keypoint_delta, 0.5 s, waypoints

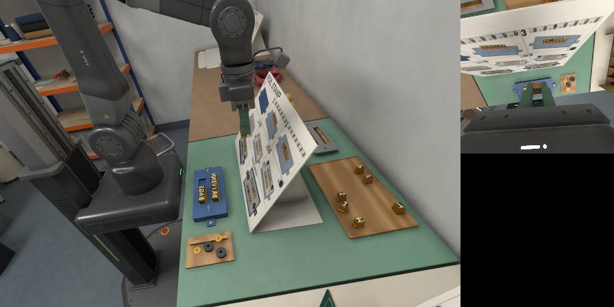R -6 290 457, 0 100 0, 3 0 -100, 17. Base. Camera 541, -9 62 78, 99 14 0

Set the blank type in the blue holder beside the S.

R403614527483501473516501527 B500500500
